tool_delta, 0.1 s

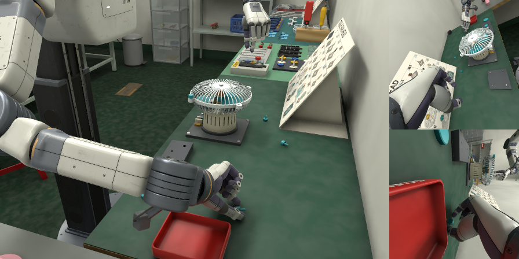R 86 446 491, 71 70 5, -7 0 100, 14, tips 15 26 125, 15 67 126, 6 43 74, -10 41 66, -22 39 60. L 185 268 1076, -1 100 0, -19 0 98, 18, tips 15 -24 124, 15 -70 125, 6 -44 74, -10 -40 66, -21 -39 60. Base. Camera 459, 0 48 88, 100 0 0

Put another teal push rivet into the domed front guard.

R501500501500500500499t500499500i500500500m500500500r500500500l500500500 L500500500500500500501t500501500i500500500m500500500r500500500l499500499 B500500500
